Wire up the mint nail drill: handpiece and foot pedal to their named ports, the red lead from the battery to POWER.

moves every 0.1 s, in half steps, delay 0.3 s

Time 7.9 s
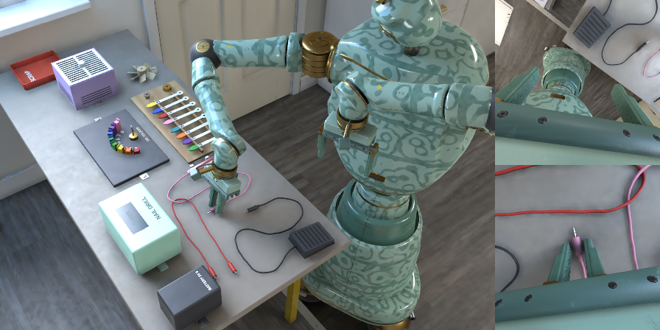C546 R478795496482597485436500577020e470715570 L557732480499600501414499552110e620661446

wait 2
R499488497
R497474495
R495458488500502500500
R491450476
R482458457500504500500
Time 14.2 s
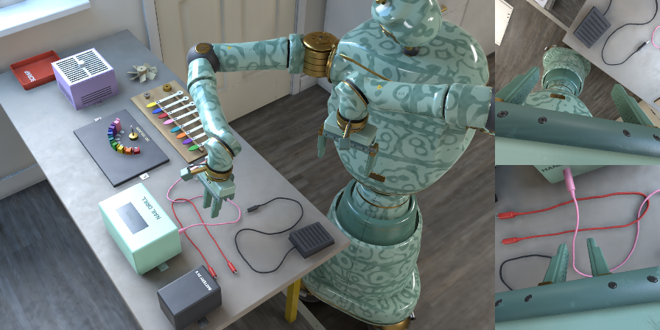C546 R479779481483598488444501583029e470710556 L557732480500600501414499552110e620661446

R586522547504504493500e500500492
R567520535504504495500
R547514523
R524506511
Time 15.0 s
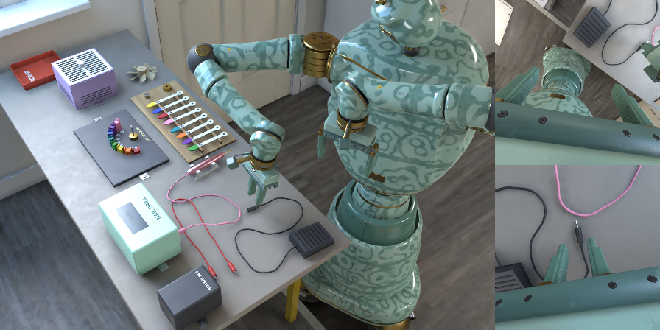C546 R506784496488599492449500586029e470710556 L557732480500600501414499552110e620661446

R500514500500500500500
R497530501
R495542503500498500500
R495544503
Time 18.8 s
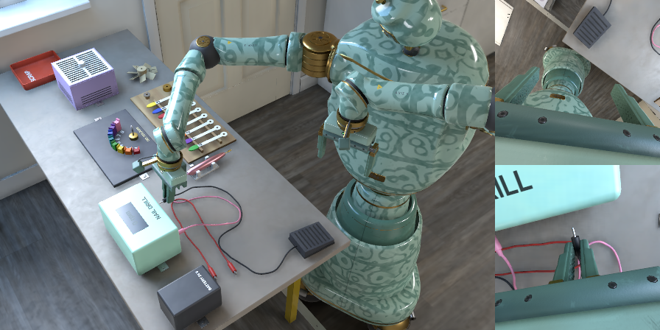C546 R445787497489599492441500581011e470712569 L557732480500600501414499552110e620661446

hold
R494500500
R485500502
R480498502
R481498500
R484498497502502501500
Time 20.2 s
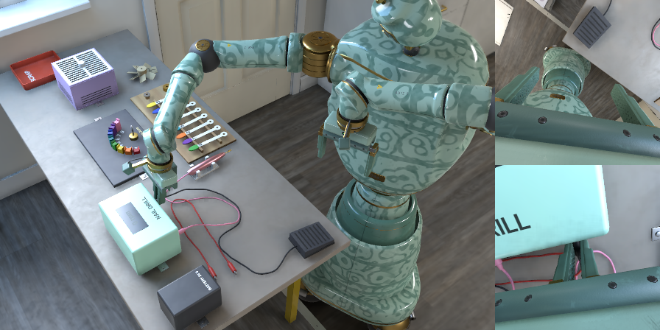C546 R439787496490599493441500581011e470713566 L557732480499600501414499552110e620661446

R494498494498498501500
R486498490
R485498487497500503500
R485498487
R485498489
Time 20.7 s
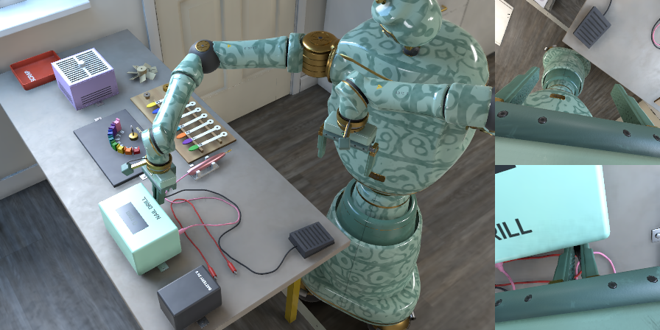C546 R438787495490599493441500581011e470713565 L557732480499600501414499552110e620661446

hold
hold
hold
R495498494
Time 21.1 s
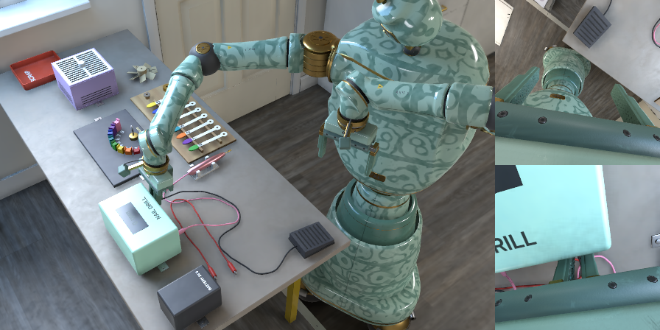C546 R436787494489599492441500581011e470714563 L558732480499600501414499552110e620661446

R499496498499500502500
R501496498500500500500
R502496501
hold
hold
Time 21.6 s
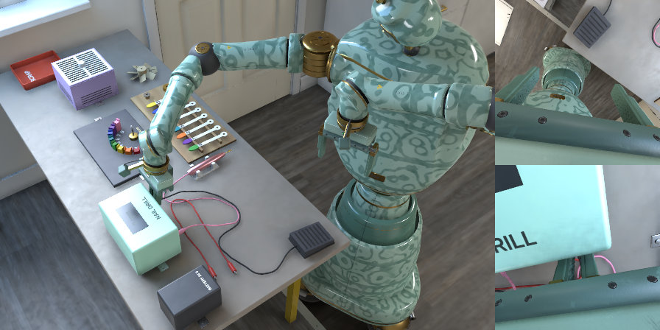C546 R436787494489599493441499581011e470714563 L557732480500600501414499552110e620661446

R503496499500500500516
hold
R502498501
hold
hold
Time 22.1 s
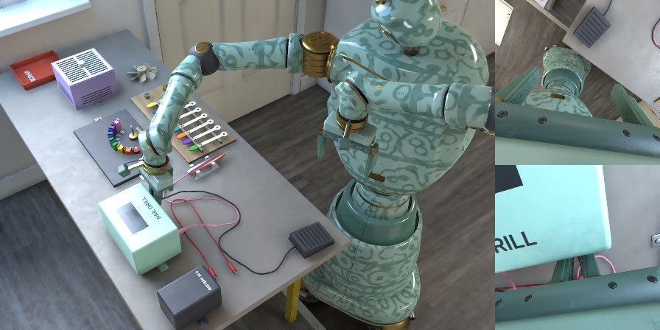C546 R436787494489599492441500581026e470713563 L557732480500600501414499552110e620661446

hold
R507488504500500500503
R515474507500498500500
R531464495497486501500
R548464479497470501500
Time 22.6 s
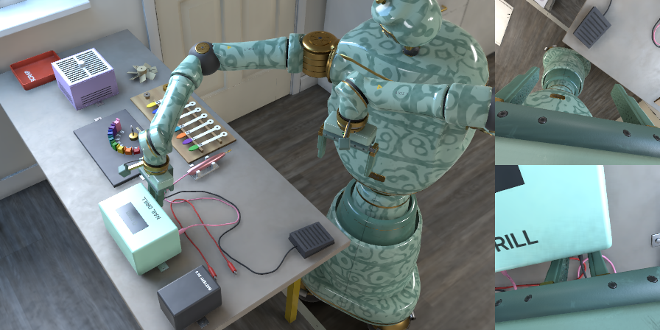C546 R437787494489599493441500581027e470713563 L557732480500600501414499552110e620661446

R565472453497454501500
R573482433497440501500
R578492424497434501500e500496454
R579496422497434501500
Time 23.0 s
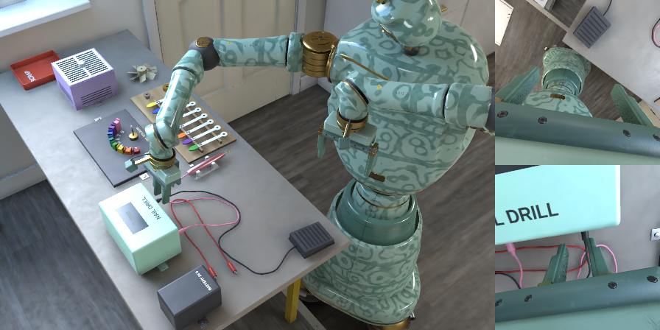C546 R443781493489599490432500574030e470711566 L557732480500600501414499552110e620661446

R580498422496432501500
R580502422494432500500
R580510424494434500500
R580514424494434498500
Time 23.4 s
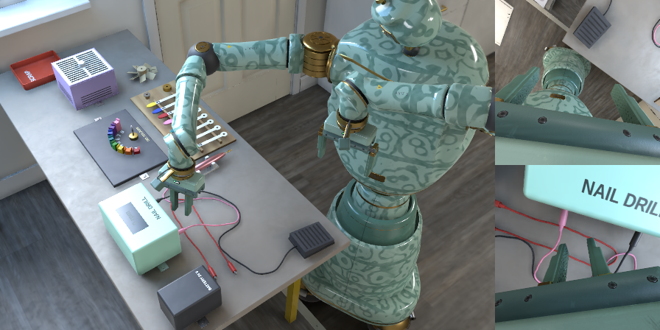C546 R459778478494599484407500536030e470711557 L557732480500600501414499552110e620661446

R579518426496434499500
R574518431496438499500
R559514445496450499500
R540508466496466499500
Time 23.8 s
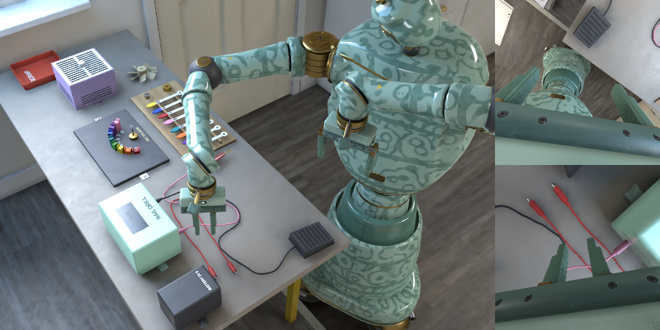C546 R476780461504598479401501486030e472714544 L557732480500600501414499552110e620661446

R520502483496482501500
hold
R500500500500500500500
hold
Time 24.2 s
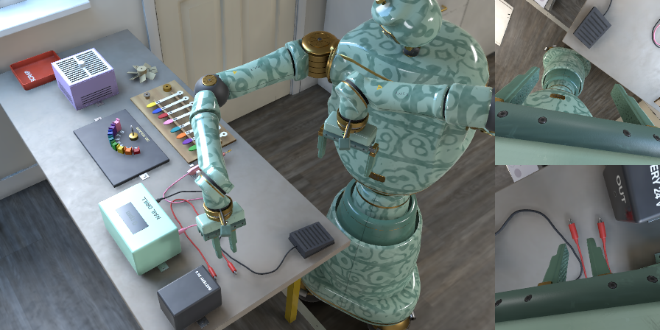C546 R489783449512597480413501451030e476719532 L557732480500600501414499552110e620661446

hold
R504514499500500500489e503500499
R507528498
R508540494500498500500
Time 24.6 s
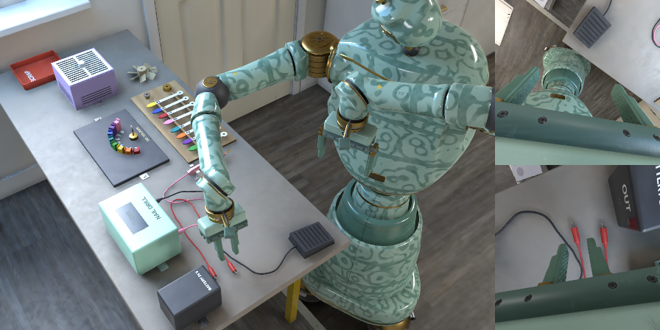C546 R490784448513597479414500449030e477719531 L557732480500600501414499552110e620661446

R509542492
R508534494
R503520497
R503510499
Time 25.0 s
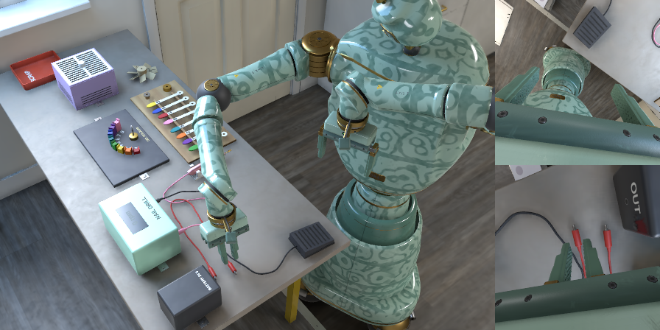C546 R491789448513597480414500449019e478721530 L557732480499600501414499552110e620661446

hold
hold
R499498502500500500482
hold
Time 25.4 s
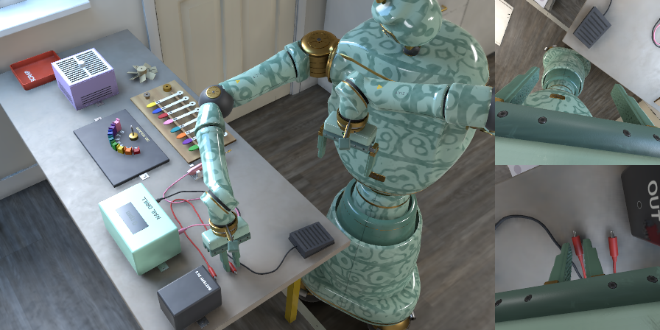C546 R492795447513597480414501448019e479724528 L557732480499600501414499552110e620661446

hold
hold
hold
hold
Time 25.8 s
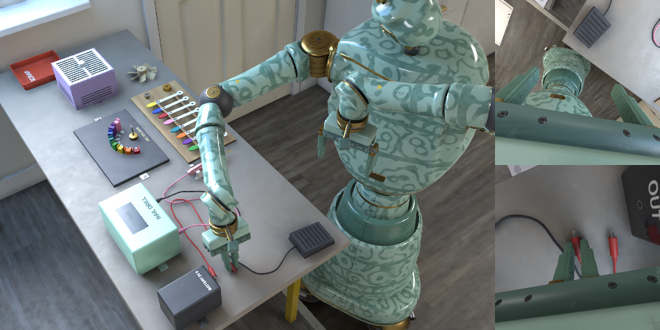C546 R491795447513597480414501448011e479724529 L557732480500600501414499552110e620661446

hold
R501486498499504502500
R501472496499508502500
R502452494500516500500
R500440492501522498500
R500442487500532500500
R499456483498544499500
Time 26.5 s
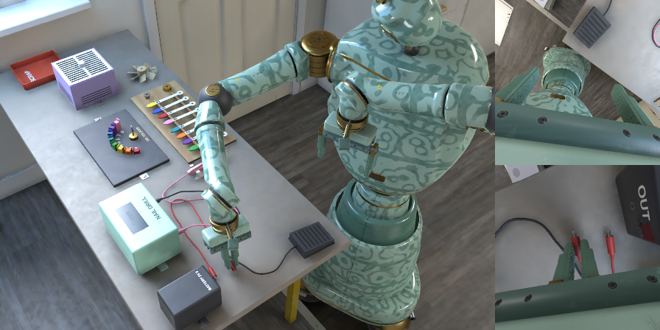C546 R492791446511597479412500452011e479723529 L557732480500600501414499552110e620661446

R500476479498554499500
R499490477500562500500e510476474
R499494475499568502500
R499494475499568502500
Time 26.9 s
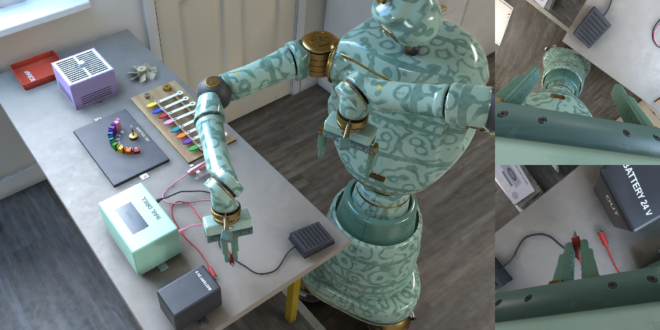C546 R491780443506597476403500478011e478716528 L557732480500600501414499552110e620661446

R499494477497568501500
R499496477498568499500
R498498479498566499500
R500504481500562500500
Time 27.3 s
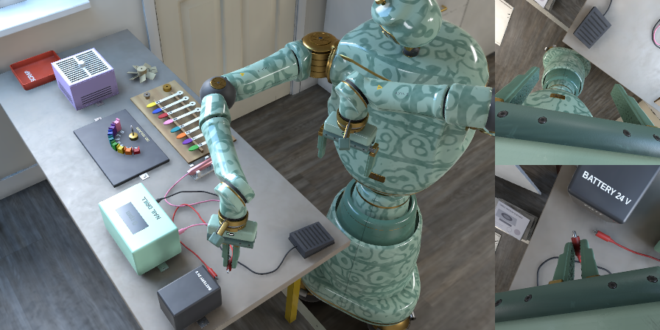C546 R491779438494597477403500526011e481712521 L557732480500600501414499552110e620661446

R500518487499554502500
R498530493497542501500
R497530497498528499500
R498522499500518500500
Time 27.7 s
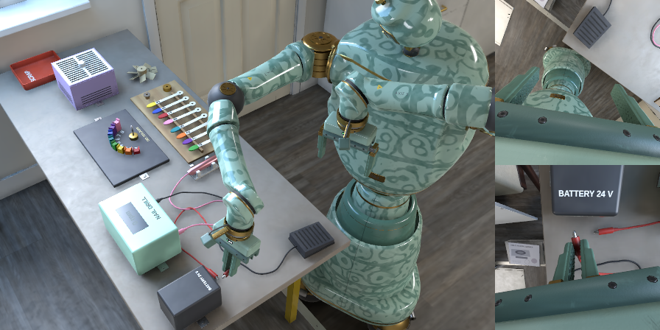C546 R491780433484597483426500567011e486710513 L557732480500600501414499552110e620661446

R499510502
hold
hold
hold
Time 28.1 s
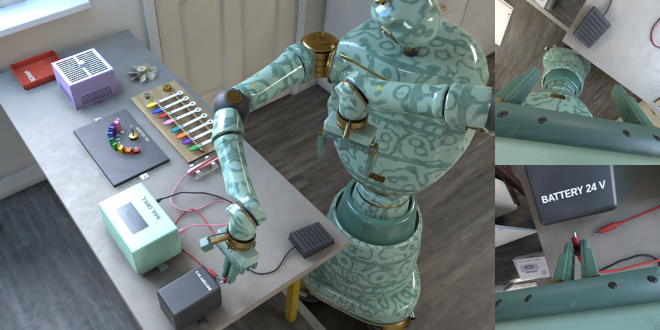C546 R490786433481597486441500580011e490713510 L557732480500600501414499552110e620661446

R495502503
R488504505
R484506505
R484504504
R489502501500502500500
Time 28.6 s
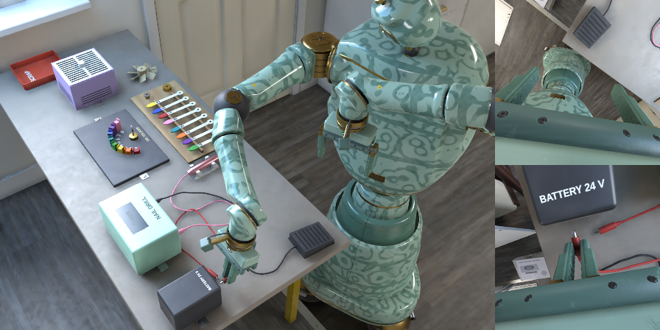C546 R490787433481597486440500580011e490713510 L557732480499600501414499552110e620661446

R492498498
R494498494
R494498494
R493498496
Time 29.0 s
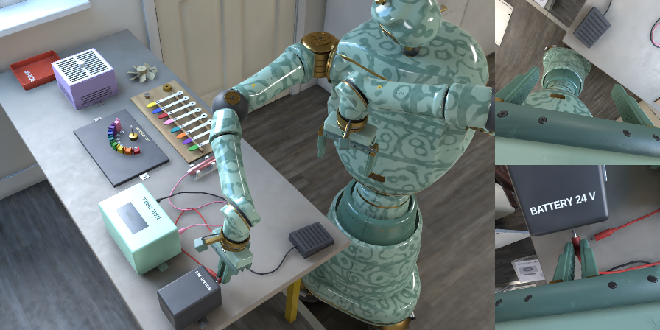C546 R486788433481597486441500581011e489714510 L557732480500600501414499552110e620661446

R491498495
hold
hold
R495498496
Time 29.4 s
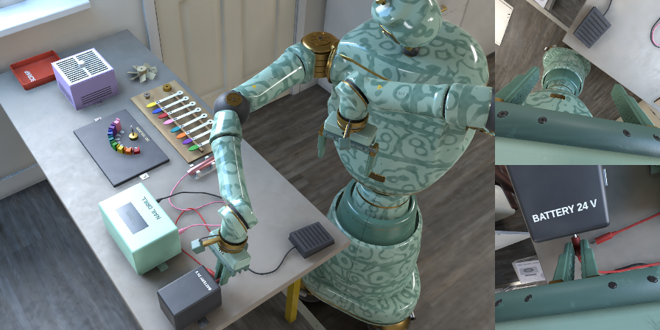C546 R485788432481597487441500581011e490714509 L558732480499600501414499552110e620661446

hold
R493498496497500501500
R492498493
R486498491497500503500
R483498488
R481500488496500505500
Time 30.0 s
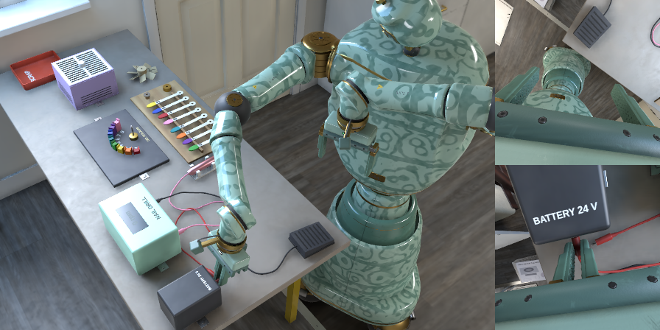C546 R485788432482597487441500581011e490715509 L558732480499600501414499552110e620661446

hold
hold
R483500488
R483500488494500506500
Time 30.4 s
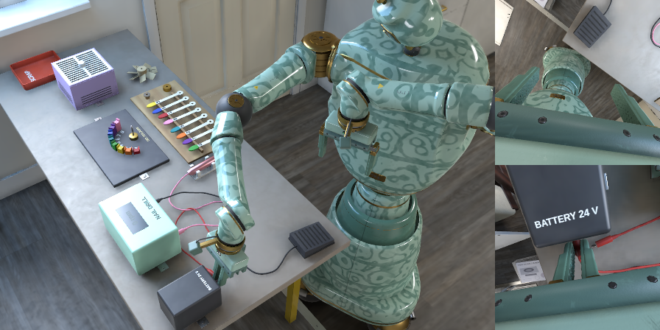C546 R484788431482597487441500581011e491715509 L558732480499600501414499552110e620661446

R483500488
hold
hold
R489500495497500503500
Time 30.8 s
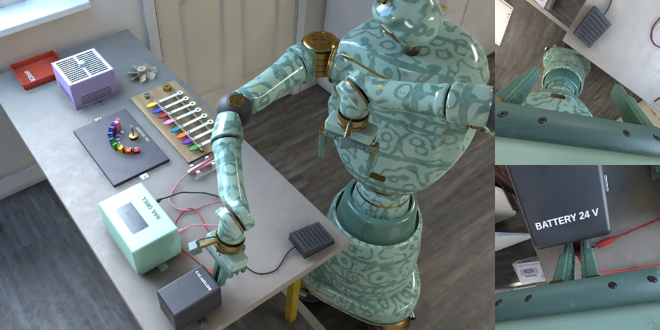C546 R484788431481597486441500581011e491715508 L558732480499600501414499552110e620661446

R496498499499500502500
R500498500500500500500e500490500
R502498501
hold
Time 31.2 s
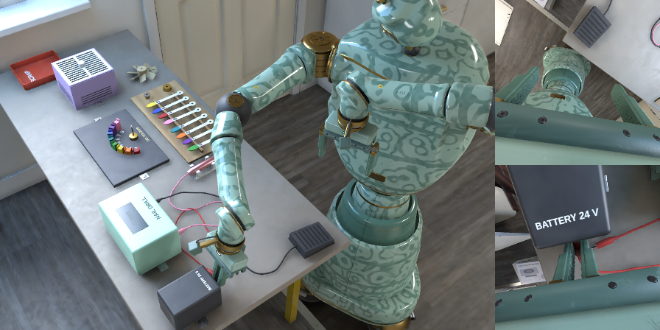C546 R484788431481597486441500581011e491715509 L558732480499600501414499552110e620661446

R501498503
hold
hold
R501498503500500500516
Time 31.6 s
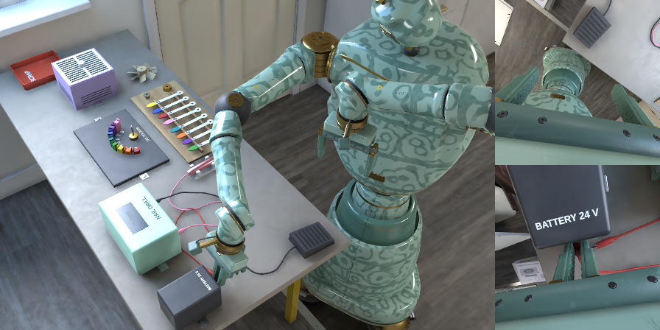C546 R484788431481597486441500581011e491714509 L557732480499600501414499552110e620661446

hold
hold
hold
hold
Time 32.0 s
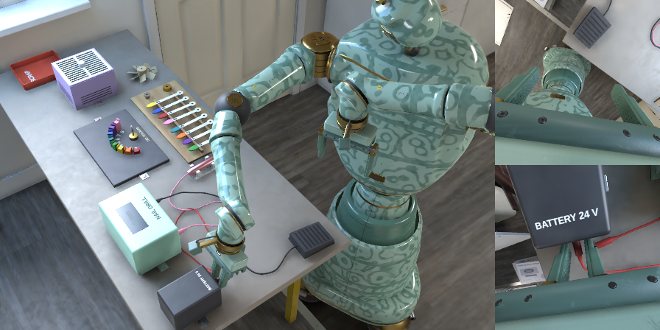C546 R484788431481597486441500580027e491714509 L557732480500600501414499552110e620661446

hold
R507488504
R512476508500498500496
R516468515502486501500
R517468520504472499496
R510476522504454499500
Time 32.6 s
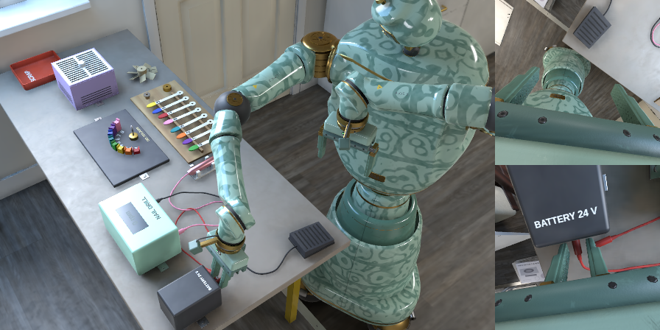C546 R484787432481597486441500581027e490713509 L557732480500600501414499552110e620661446

R504486522506440500500
R500492521508432500500
R498496520508430500500
R495500517508430502500
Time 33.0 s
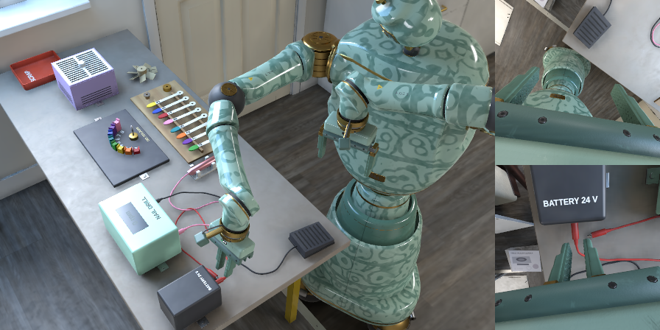C546 R487781435484597484426498567020e486710514 L558732480499600501414499552110e620661446

R488504513507430504500
R484506512507430504500
R482508509507430504500
R482508509505430506500e495510509
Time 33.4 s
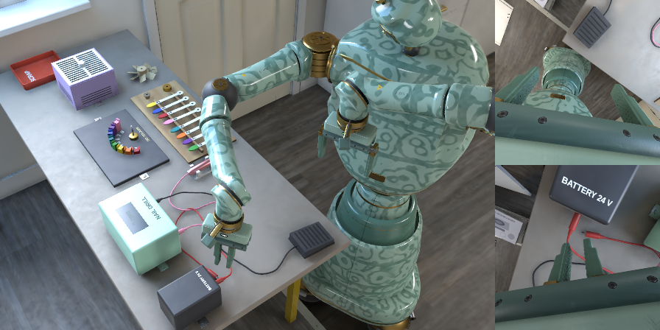C546 R486780439491598482403495522020e482712520 L557732480499600501414499552110e620661446

R482508511505430506500
R482506511505430506500
R484508510505434506500
R487506507503448505500
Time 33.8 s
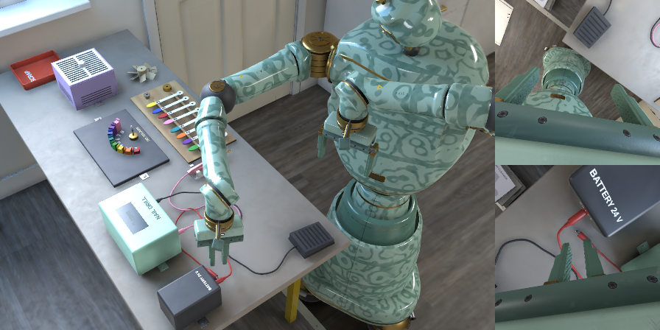C546 R483781441497598483405492470020e481715522 L557732480499600501414499552110e620661446

R492504506503466503500
R497500503501482503500
hold
R502498501500500500500
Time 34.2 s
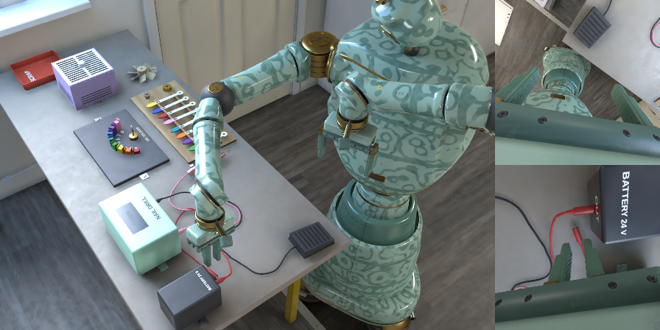C546 R479783443501599484429490431020e480718524 L557732480499600501414499552110e620661446

hold
R500502500
R501514498
R504528495
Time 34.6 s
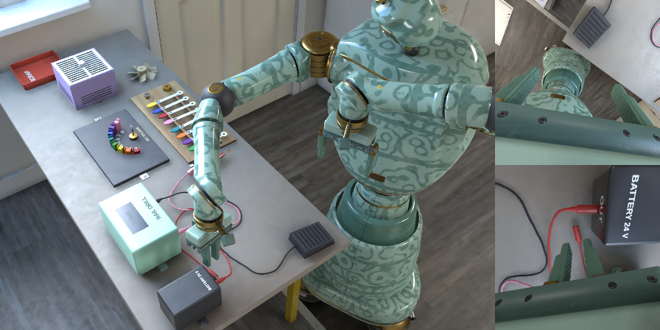C546 R479783444501599485434490425020e480718524 L557732480499600501414499552110e620661446

R504540495
R502544494
R502536494
R501524496
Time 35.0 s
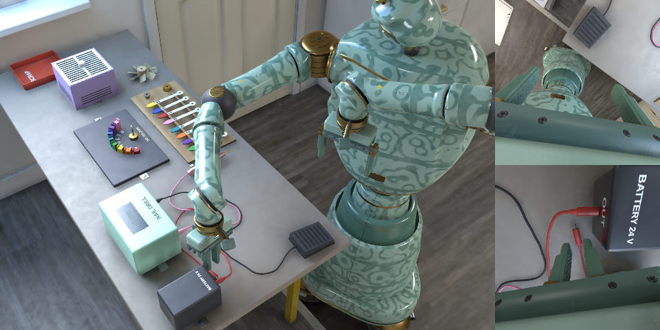C546 R479788443501599485434490425020e481720523 L557732480500600501414499552110e620661446

R500510500
hold
hold
R502498501500500500481
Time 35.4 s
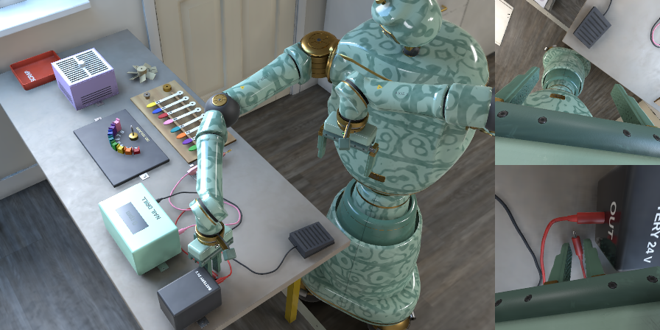C546 R479795442501599485434490426020e483724521 L557732480499600501414499552110e620661446

hold
hold
hold
hold
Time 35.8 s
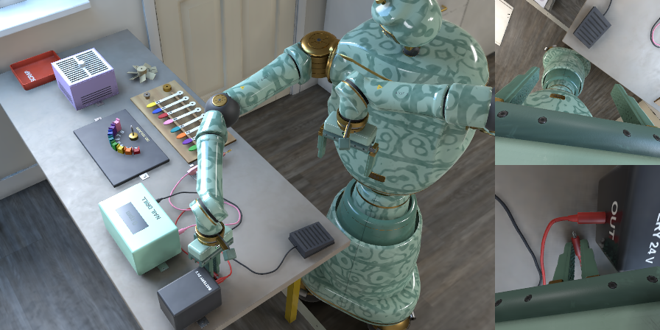C546 R479795442501599485434490426011e483725521 L557732480499600501414499552110e620661446

hold
R499486504500504500500
R499472510500508500500
R499452516500514500500
R499440523501522498500e480458525
R496444539501534498500
R494458555501546496500
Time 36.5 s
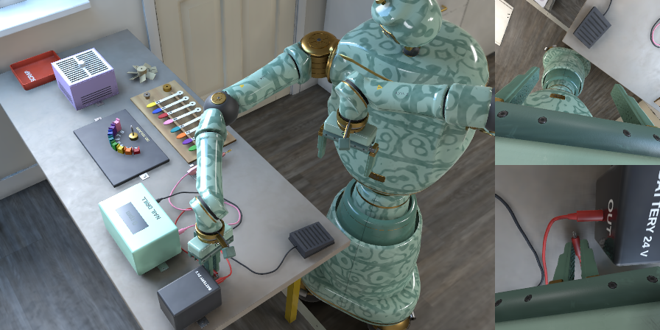C546 R479792442501599485432490427011e482723522 L557732480500600501414499552110e620661446

R492476573501556496500
R491488585501564496500
R491496591501570496500
R489498591502570494500
